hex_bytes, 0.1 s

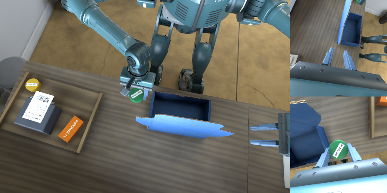R -16 698 276, -5 98 -19, -97 0 23, 54. L 350 605 108, -55 82 13, 18 -4 98, 32. Base. Camera 828, 2 93 36, 100 -2 0

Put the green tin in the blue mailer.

8586E88188097FD7ED98A800800800800800800B4C800800800
